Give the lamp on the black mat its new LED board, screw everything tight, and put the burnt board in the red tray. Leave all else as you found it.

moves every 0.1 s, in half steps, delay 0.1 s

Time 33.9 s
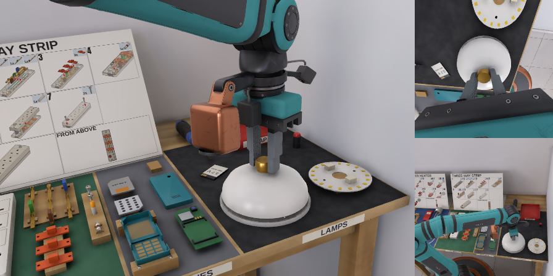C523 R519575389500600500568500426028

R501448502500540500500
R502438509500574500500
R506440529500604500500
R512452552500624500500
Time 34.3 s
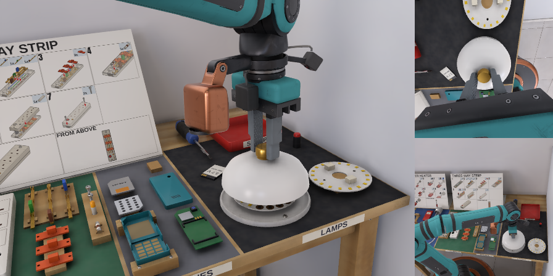C523 R520566391500600500542500409030

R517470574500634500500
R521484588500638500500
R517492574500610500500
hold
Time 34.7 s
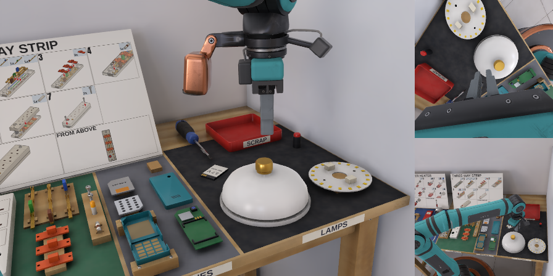C523 R523563403500600499473499404012

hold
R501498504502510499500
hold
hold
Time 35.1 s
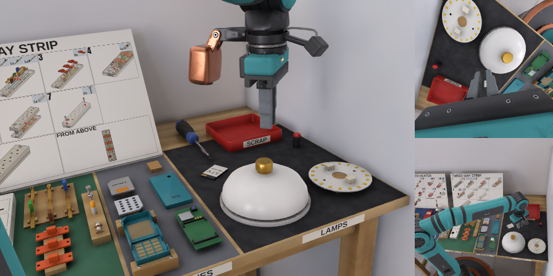C523 R523563405500600500460500408012

hold
R499498498
R498500493500500500538
R495504482
R491512462
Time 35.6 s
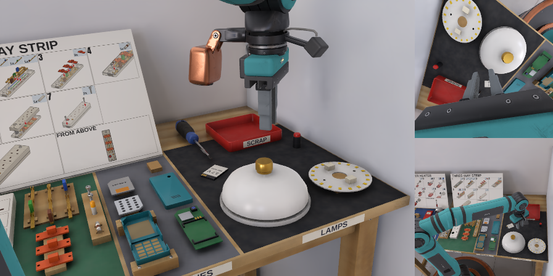C523 R523563405500600500460500408033

R483520438
R479524425
R478526422
R482532436
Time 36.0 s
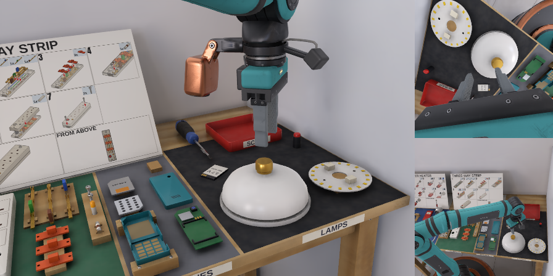C523 R521566397500600500460500408050

R489540455
R494544473
R498540487
R497530495
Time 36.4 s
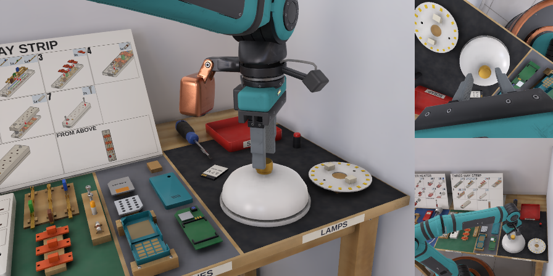C523 R519572390500600500460500408050

hold
hold
hold
hold
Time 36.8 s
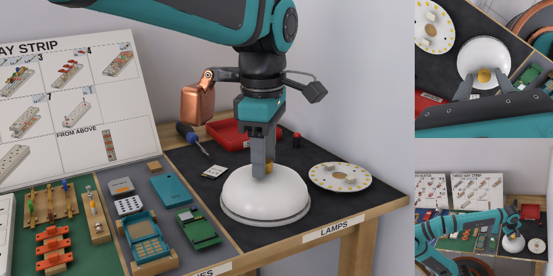C523 R519575389500600500460500408050

R501498498500500500462
hold
hold
hold
hold
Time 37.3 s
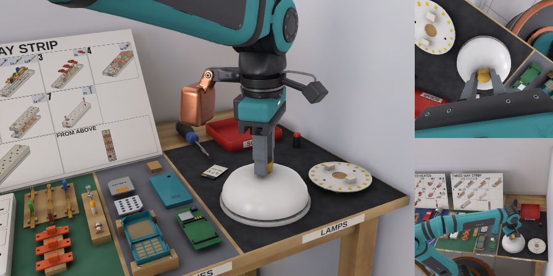C523 R519575389500600500460500408028

hold
R498496499500456500500
R498496499500412500500
R498494499500374500500
R499492498500362500500
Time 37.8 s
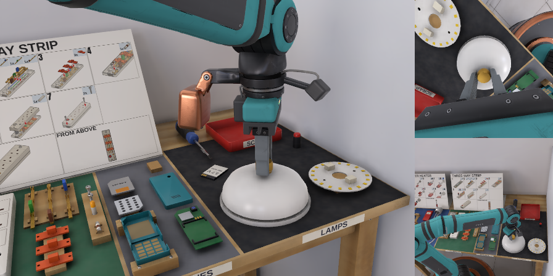C523 R519575389500600500492500400030

R501492498500394500500
R501492498500436500500
R501494498500470500500
R498494499
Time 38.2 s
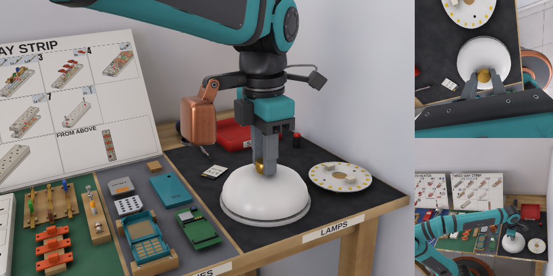C523 R519575389500600500535500406029

hold
R498498499
R499494498
R499482498500504500500
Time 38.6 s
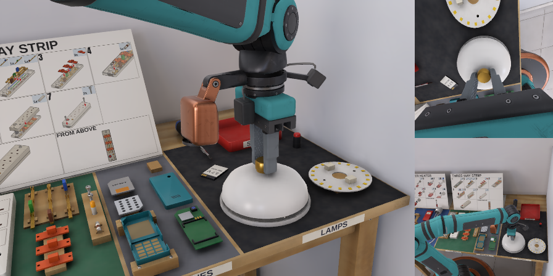C523 R519575389500600500538500408028

R500464500500512500500
R502444509500542500500
R504432520500576500500
R511438547500608500500
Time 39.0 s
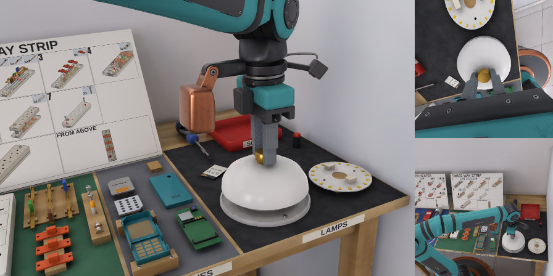C523 R519569390500600500528500404028

R518456572500626500500
R523476597500636500500
R528488609501640498500
R528494615502642499500
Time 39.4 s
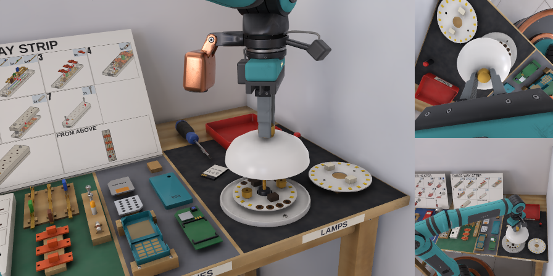C523 R522563401500600499462499407028

R528498615502642499500
R525508604502642499500
R521524588502640499500
R514540563502618499500
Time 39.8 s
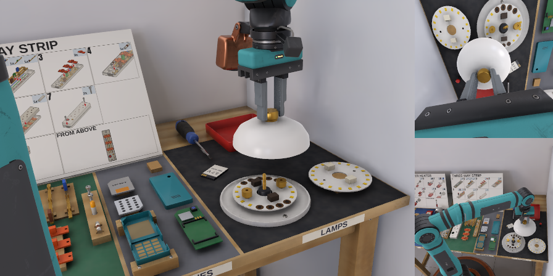C523 R526563419500600499408500460028

R509554540502586499500
R504554522500550500500
R502548513500524500500
R502532507
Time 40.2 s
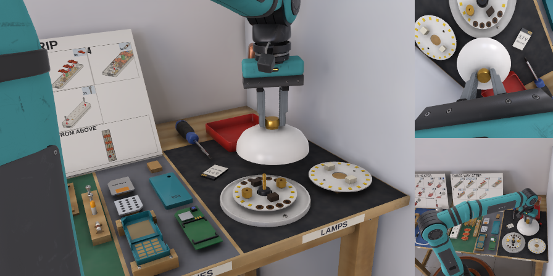C523 R528572426500600500400500506028

R501518502
hold
hold
hold
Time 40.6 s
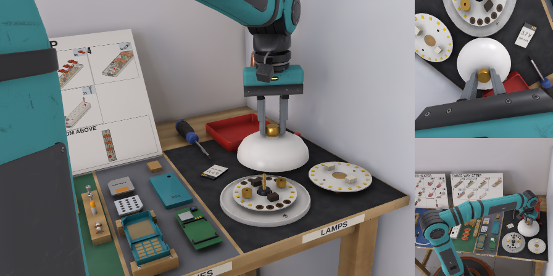C523 R528575426500600500400500507028

hold
R499504502
R499510502
R499516502
R500518500
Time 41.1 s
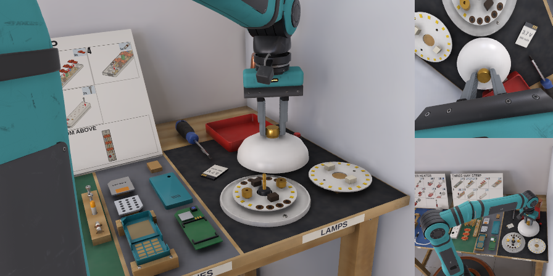C523 R528576427500600500400500507028

hold
hold
hold
R500502500500500500521
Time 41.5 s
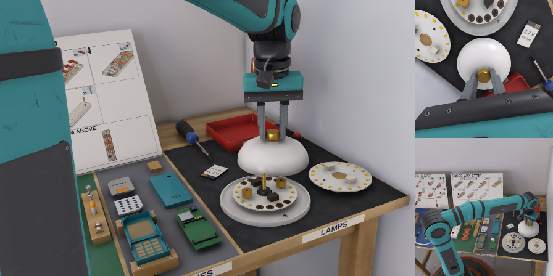C523 R528578427500600500400500507028

hold
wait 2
R499496498
hold
hold
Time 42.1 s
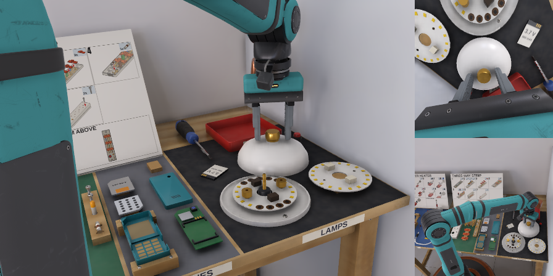C523 R528578427500600500400500507049

hold
R499480498
R498466493502502501500
R491458481502504501500
R486464464502514501500
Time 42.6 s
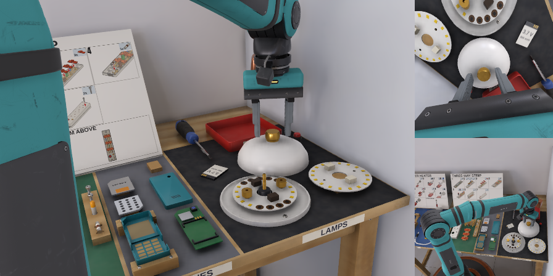C523 R528576427500600500400500508049

R479476452500542500500
R476486442500578500474
R475494438500612500500
R474496436500634500500
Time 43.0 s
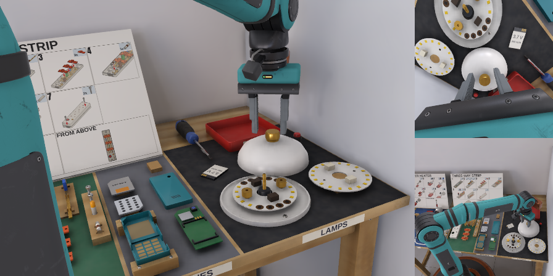C523 R525572420500600500405500532033

R474498436500644500500
R474498436498648499500
R474498436498650499500
R472498435498652499500
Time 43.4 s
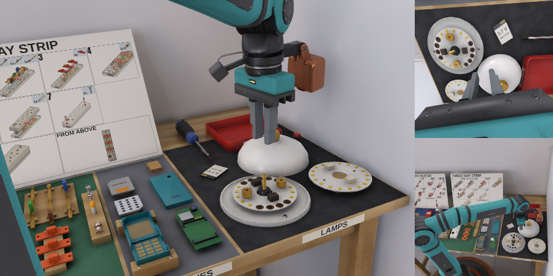C523 R521572410500600500454500589023

R472498435500652500500
R472498435500652500500
R474498436500652500500
R474498436498652499500
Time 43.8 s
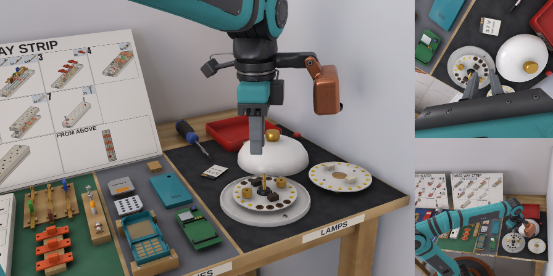C523 R517572400500600500533500594023

R473498437498652499500
R474500440498650499500
R478502449500650500500
R481508459499646502500
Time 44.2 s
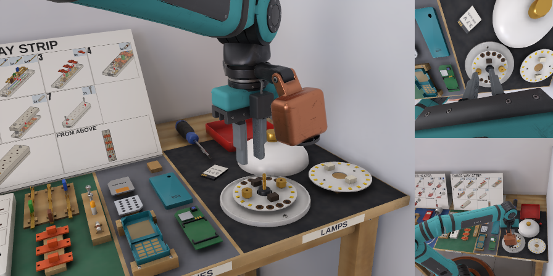C523 R513572389501600500595500531023

R488516471499626502500
R493520483499600502500
R497518491500564500500
R497510495500534500500
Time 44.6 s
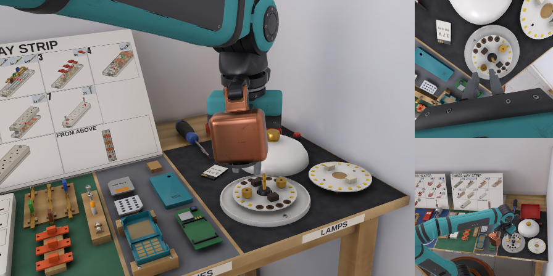C523 R511575386500600500596500471023

R499502498500514500500
R499500498
hold
hold
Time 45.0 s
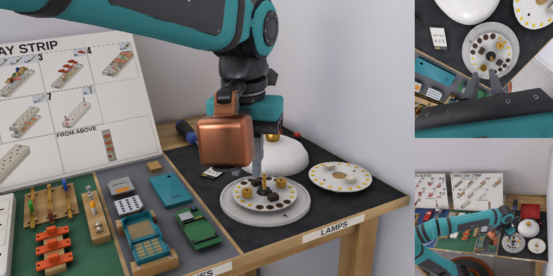C523 R511576386500600500594500465023

hold
R498506499
R498518499
R498534499
R499544498
R499542498
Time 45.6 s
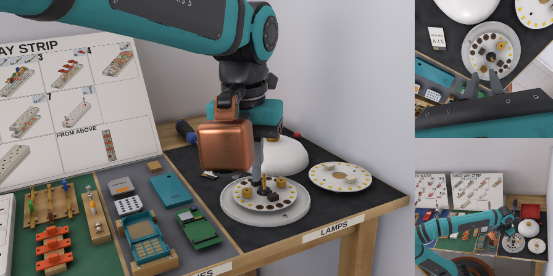C523 R511578386500600500594500466023

R501534498
hold
R498510499
R498502499
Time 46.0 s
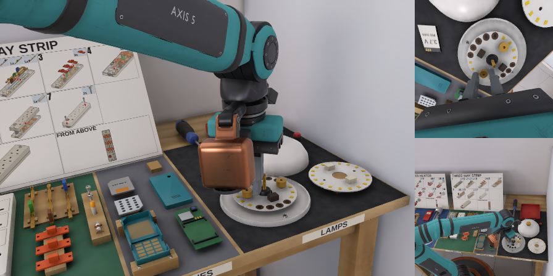C523 R511584386500600500594500466023

hold
hold
R501498498500500500476
hold
hold
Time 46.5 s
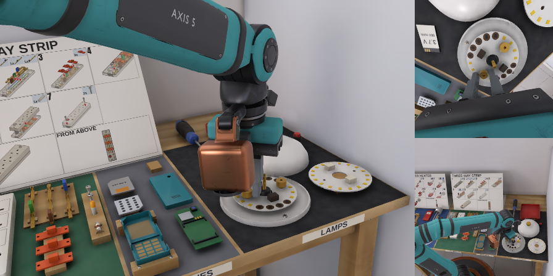C523 R511585386500600500594500466017

hold
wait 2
R500498500500454500500
R500498500500408500500
R500498500500368500500
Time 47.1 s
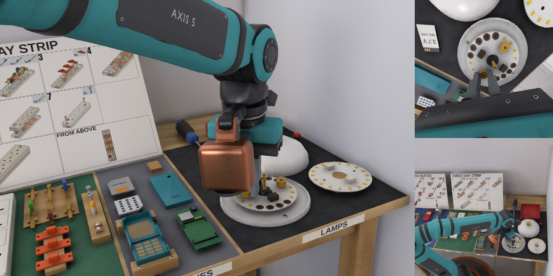C523 R511585386500600499595500469016

R500498500500352500500
R500498500500346500500
R500498500500346500500
R498498499500344500500
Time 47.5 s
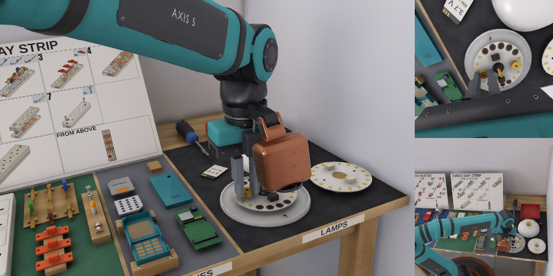C523 R511585386500600499591500541016

R498498499500344500500
R498498499502344501500
R499498498502346501500
R499498498500346500500
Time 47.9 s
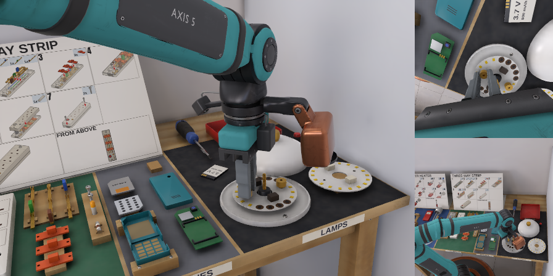C523 R511585386500600499531500595016

R499498498500346500500
R499498498500346500500
R499498498500346500500
R499498498500344500500
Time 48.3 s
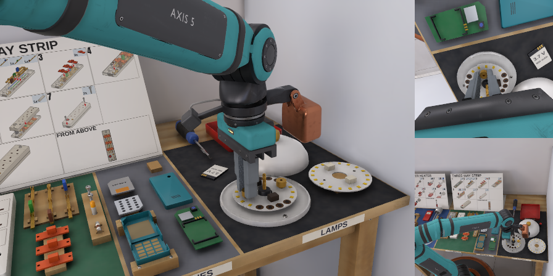C523 R511585386501600500450500587016

R499498498500344500500
R499498498500344500500
R499498498500346500500
R499498498500346500500
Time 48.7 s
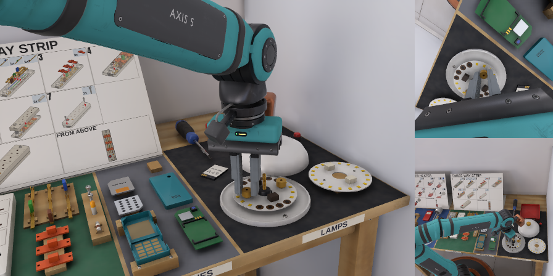C523 R511585386501600500402500521016

R499498498500346500500
R499498498500346500500
R499498498500344500500
R499498498500344500500
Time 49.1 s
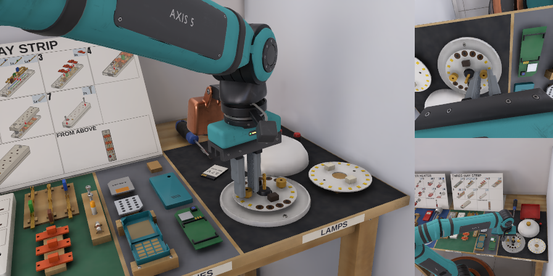C523 R511585386500600501419500442016

R501498498500344500500
R501498498498346499500
R501498498498346499500
R501498498500346500500
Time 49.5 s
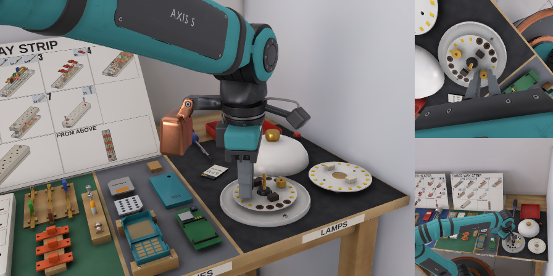C523 R511585386499600500489500401016

R501498498500352500500
R501498498500392500500
R501498498500436500500
hold
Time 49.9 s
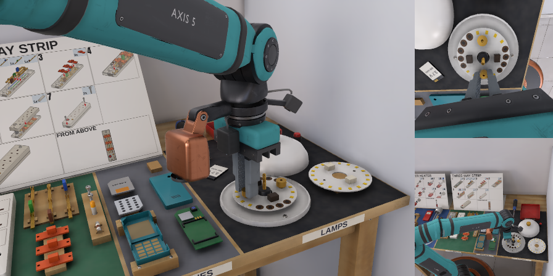C523 R511584386499600500562500422016

hold
hold
hold
R501498498501504498510
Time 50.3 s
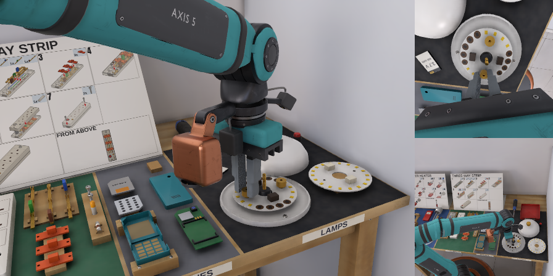C523 R511584386499600500571500430016

R501498498501514498508
R501498498500552500500
R498498499500594500500
R498498499500628500500
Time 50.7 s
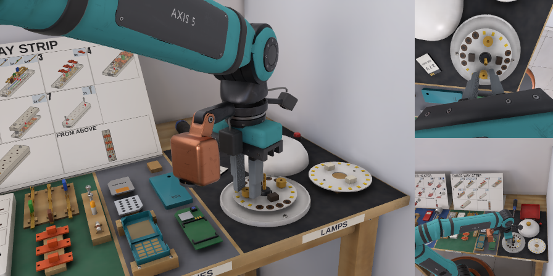C523 R511584386500600500566500425024

R498498499500646500500
R498498499500652500500
R498498499500654500500
R501498498500654500500
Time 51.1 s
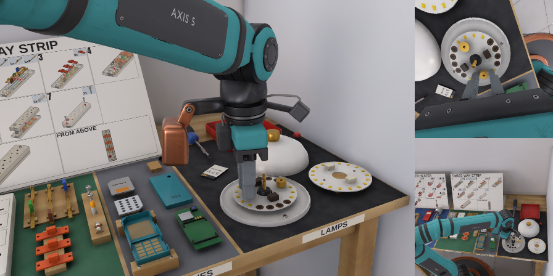C523 R511584386500600500500500400024

R501498498500654500500
R501500498502654501500
R498500499502654499500
R498500499501654498500
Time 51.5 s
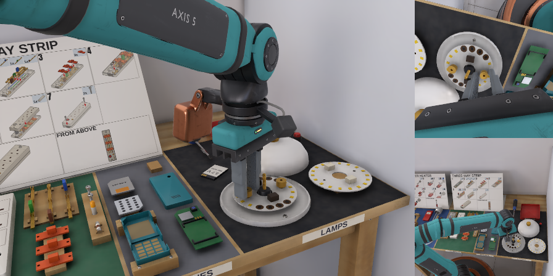C523 R511585386499600500426499433024

R499498498500654500500
R499498498500654500500
R499498498500654500500
R498498499501654498500
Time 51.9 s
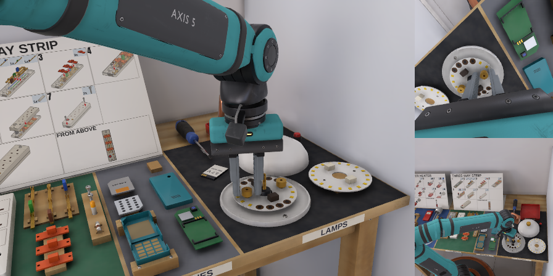C523 R511585386500600500400500510024

R498498499501654498500
R500498500501654498500
R501498498500654500500
R501498498500654500500
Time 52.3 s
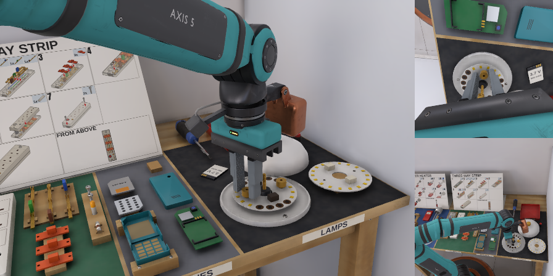C523 R511585386500600500440500580024

R499498498500656500500
R498498499500654500500
R498498499500654500500
R498498499500654500500
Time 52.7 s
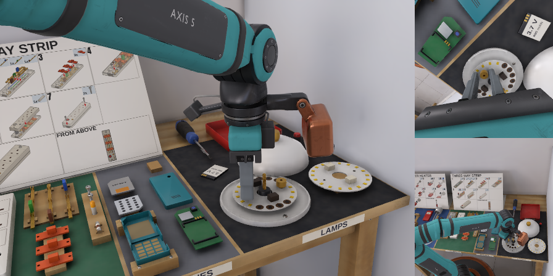C523 R511585386500600500519500598024

R499498498500654500500
R499498498500654500500
R499500498500654500500
R500500500499654502500
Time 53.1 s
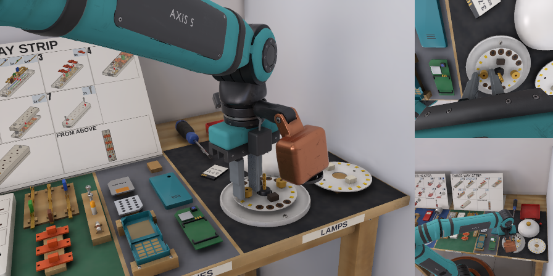C523 R511585386500600500585500552024

R500500500499648502500
R500498500499608502500
R498498499500564500500
hold
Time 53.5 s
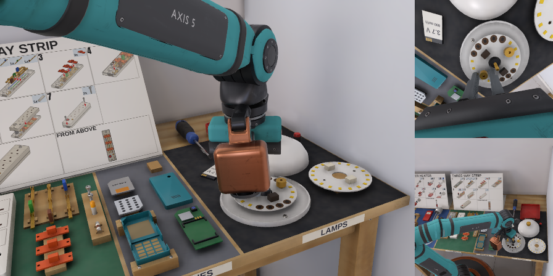C523 R511585386500600500597500477024

R499498498500508500476
hold
hold
hold
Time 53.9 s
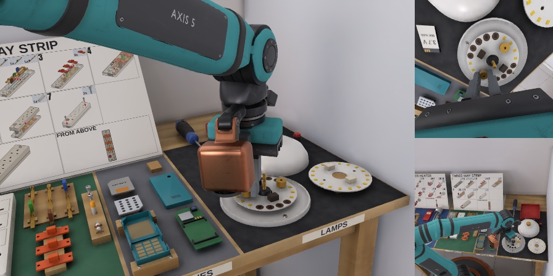C523 R511585386500600500594500466016

R499498498500492500500
R499498498500454500500
R499498498500408500500
R499498498500372500500
R499498498500354500500
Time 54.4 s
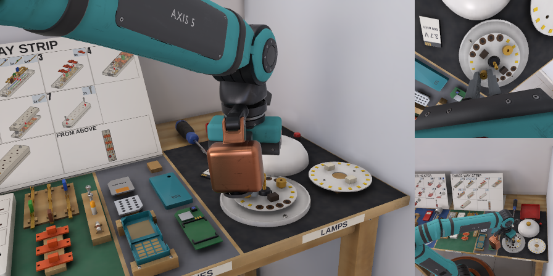C523 R511585386500600500599500484016

R499498498500348500500
R499498498500346500500
R499498498500344500500
R499498498500344500500
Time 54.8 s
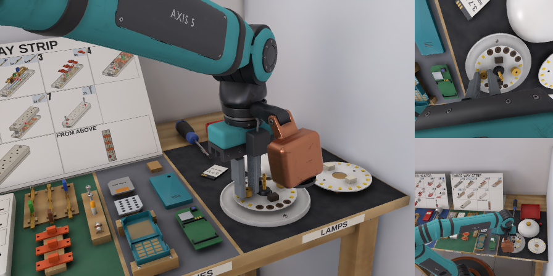C523 R511585386500600500575500567016

R499498498500344500500
R499498498500344500500
R499498498500344500500
R499498498500344500500
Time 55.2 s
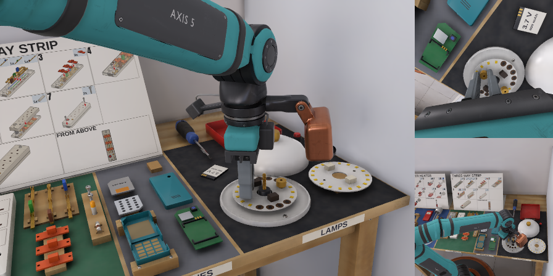C523 R511585386500600500511500599016

R499498498500344500500
R499498498500344500500
R499498498500344500500
R499498498500344500500
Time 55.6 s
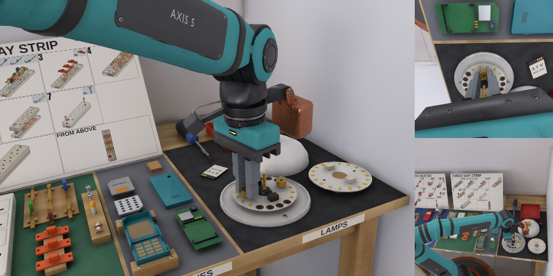C523 R511585386500600500434500575016

R499498498500344500500
R499498498500344500500
R499498498500344500500
R499498498500344500500
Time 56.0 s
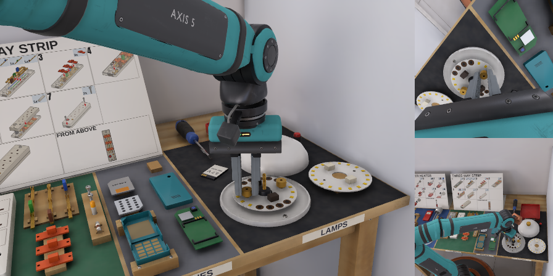C523 R511585386500600500400500501016

R499498498500344500500
R499498498500344500500
R499498498500344500500
R499498498500344500500
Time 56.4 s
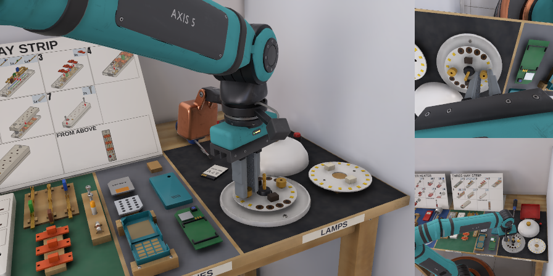C523 R511585386500600500433500426016

R499498498500346500500
R499498498500346500500
R499498498500346500500
R499498498500352500500
